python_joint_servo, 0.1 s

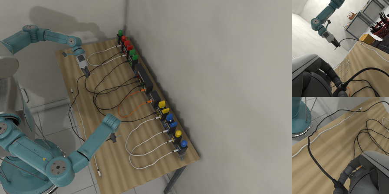R joints 109 61 -96 95 103 -76 -62, 519 -337 156, 17 -37 -91, 1 93 -37, 2, tips 18 34 106, 19 57 108, 7 45 63. L joints 77 52 -68 99 119 -51 -61, 518 119 156, 17 -37 -91, 0 93 -37, 3, tips 18 -34 106, 19 -57 107, 6 -45 64. Torso joints 248. Base. Camera 321 -865 1295, 33 50 -80, 90 -42 11
right.servo_j([1.903, 1.073, -1.682, 1.663, 1.793, -1.320, -1.084])
right.gripper.move(0.002)
right.move_thumb(0.018, 0.034, 0.106)
right.move_index(0.019, 0.057, 0.108)
right.move_middle(0.007, 0.045, 0.063)
left.servo_j([1.350, 0.903, -1.179, 1.732, 2.069, -0.884, -1.061])
left.gripper.move(0.003)
left.move_thumb(0.018, -0.034, 0.106)
left.move_index(0.019, -0.057, 0.107)
left.move_middle(0.006, -0.045, 0.064)
torso.move(0.248)
base.move(0.000, 0.000, 0.000)

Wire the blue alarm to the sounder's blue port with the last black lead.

right.servo_j([1.901, 1.065, -1.681, 1.651, 1.790, -1.323, -1.088])
right.gripper.move(0.000)
right.move_thumb(0.019, 0.037, 0.105)
right.move_index(0.020, 0.053, 0.106)
right.move_middle(0.007, 0.045, 0.062)
left.servo_j([1.355, 0.881, -1.182, 1.715, 2.060, -0.885, -1.054])
left.gripper.move(0.000)
left.move_thumb(0.018, -0.036, 0.105)
left.move_index(0.019, -0.054, 0.106)
left.move_middle(0.006, -0.045, 0.063)
